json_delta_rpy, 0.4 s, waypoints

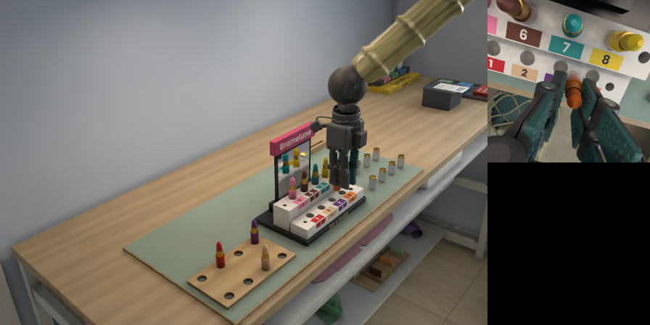R 615 -195 971, 0 0 -100, 0 -100 0, 18. Base. Camera 82 685 1519, 63 -64 -44, -73 -68 -5

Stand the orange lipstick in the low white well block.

{"arm": {"position": {"x": 2.1, "y": -28.5, "z": -14.4}, "rotation": {"roll": -0.1, "pitch": 0.1, "yaw": 0.0}, "grip": 0.00}, "base": {"forward": 0.3, "left": 0.0, "turn_left": 0.0}}
